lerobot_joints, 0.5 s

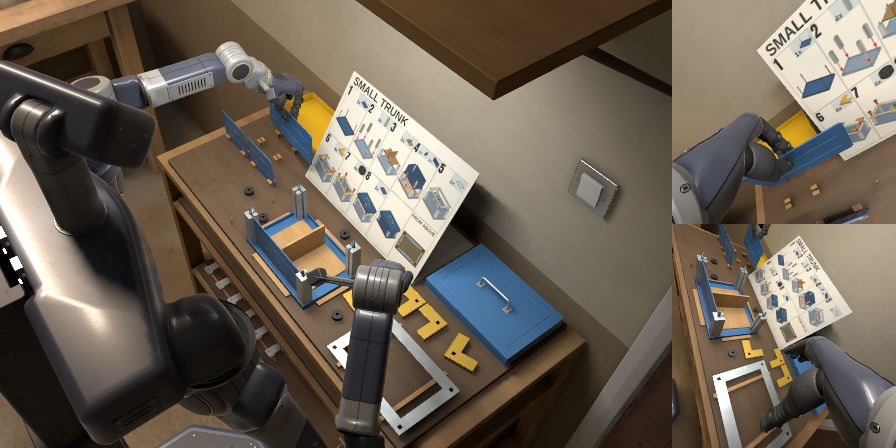R joints 58 49 -67 120 57 -89 2, 422 -147 217, 0 0 -100, 77 64 0, 96, tips 15 -12 123, 21 106 124, 4 106 125, -13 107 122, -28 104 102. L joints 65 77 -86 70 71 -49 7, 611 426 175, 5 2 -100, -100 0 -5, 0, tips 15 -38 124, 24 -51 126, 6 -51 125, -10 -43 56, -22 -41 51. Torso joints 654. Base. Camera -33 -646 1222, 38 53 -76, 81 -59 0
{"right_j1.pos": 58.3, "right_j2.pos": 48.7, "right_j3.pos": -67.2, "right_j4.pos": 120.4, "right_j5.pos": 56.8, "right_j6.pos": -88.8, "right_j7.pos": 2.5, "right_grip.pos": 100, "right_thumb_x.pos": 15.0, "right_thumb_y.pos": -12.0, "right_thumb_z.pos": 123.1, "right_index_x.pos": 21.1, "right_index_y.pos": 105.7, "right_index_z.pos": 124.2, "right_middle_x.pos": 4.0, "right_middle_y.pos": 106.3, "right_middle_z.pos": 125.3, "right_ring_x.pos": -12.5, "right_ring_y.pos": 106.7, "right_ring_z.pos": 121.6, "right_little_x.pos": -28.1, "right_little_y.pos": 104.4, "right_little_z.pos": 102.2, "left_j1.pos": 64.7, "left_j2.pos": 77.1, "left_j3.pos": -86.0, "left_j4.pos": 70.2, "left_j5.pos": 71.1, "left_j6.pos": -49.3, "left_j7.pos": 7.0, "left_grip.pos": 0, "left_thumb_x.pos": 14.8, "left_thumb_y.pos": -37.9, "left_thumb_z.pos": 124.2, "left_index_x.pos": 23.6, "left_index_y.pos": -50.6, "left_index_z.pos": 125.8, "left_middle_x.pos": 6.0, "left_middle_y.pos": -51.4, "left_middle_z.pos": 125.1, "left_ring_x.pos": -10.2, "left_ring_y.pos": -42.7, "left_ring_z.pos": 56.3, "left_little_x.pos": -21.5, "left_little_y.pos": -41.4, "left_little_z.pos": 51.2, "t1.pos": 654.0, "forward.pos": 0.0, "left.pos": 0.0, "turn_left.pos": 0.0}

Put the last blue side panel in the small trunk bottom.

{"right_j1.pos": 58.4, "right_j2.pos": 48.6, "right_j3.pos": -67.4, "right_j4.pos": 120.3, "right_j5.pos": 56.6, "right_j6.pos": -88.7, "right_j7.pos": 2.3, "right_grip.pos": 100, "right_thumb_x.pos": 14.9, "right_thumb_y.pos": -12.0, "right_thumb_z.pos": 123.1, "right_index_x.pos": 21.1, "right_index_y.pos": 105.6, "right_index_z.pos": 124.3, "right_middle_x.pos": 3.9, "right_middle_y.pos": 106.3, "right_middle_z.pos": 125.3, "right_ring_x.pos": -12.6, "right_ring_y.pos": 106.7, "right_ring_z.pos": 121.6, "right_little_x.pos": -28.2, "right_little_y.pos": 104.3, "right_little_z.pos": 102.2, "left_j1.pos": 63.5, "left_j2.pos": 80.3, "left_j3.pos": -87.7, "left_j4.pos": 93.9, "left_j5.pos": 56.5, "left_j6.pos": -59.2, "left_j7.pos": 36.3, "left_grip.pos": 0, "left_thumb_x.pos": 15.8, "left_thumb_y.pos": -43.9, "left_thumb_z.pos": 122.1, "left_index_x.pos": 22.6, "left_index_y.pos": -46.8, "left_index_z.pos": 124.6, "left_middle_x.pos": 6.0, "left_middle_y.pos": -48.5, "left_middle_z.pos": 124.0, "left_ring_x.pos": -10.2, "left_ring_y.pos": -42.7, "left_ring_z.pos": 57.3, "left_little_x.pos": -21.5, "left_little_y.pos": -41.3, "left_little_z.pos": 52.2, "t1.pos": 655.0, "forward.pos": 0.0, "left.pos": 0.0, "turn_left.pos": 0.0}
